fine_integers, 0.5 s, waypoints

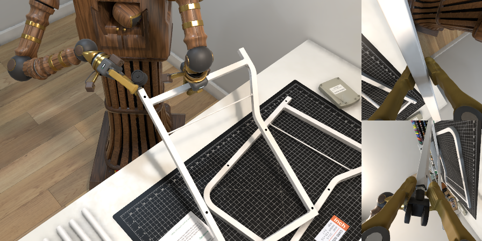R 441 85 1007, 59 79 -18, -57 25 -78, 21. L 393 249 975, -39 -11 -91, -76 -52 39, 10. Camera 1299 252 1878, -65 -2 -76, -5 100 1
44061,8459,100724,-13941,10561,107,2055,39306,24893,97549,24754,-13445,-4344,1019

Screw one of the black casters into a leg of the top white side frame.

44141,8948,100475,-11910,11173,1661,1755,39308,24892,97698,24836,-13261,-4304,33
